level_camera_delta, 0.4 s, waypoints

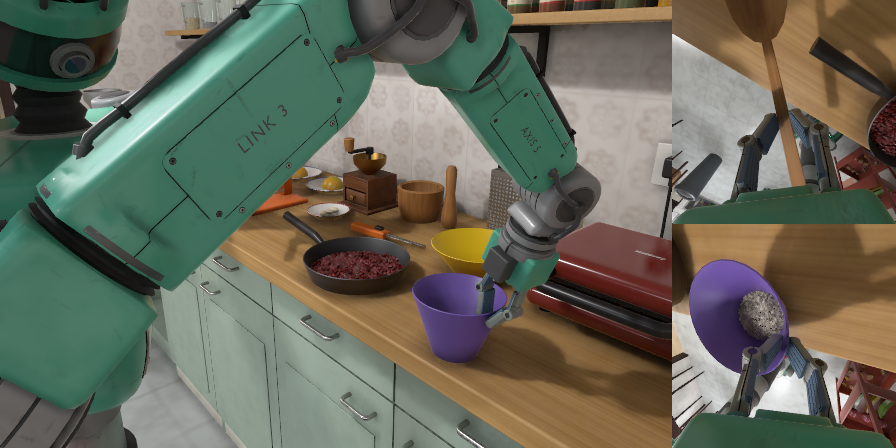R 210 374 645, -19 94 29, 50 34 -80, 6. L -181 335 1126, -19 98 5, 96 19 -18, 16. Base. Camera 469, -1 34 94, 100 2 0

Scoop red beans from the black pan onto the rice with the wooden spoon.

R500500500500500500494 L516478471486555510484
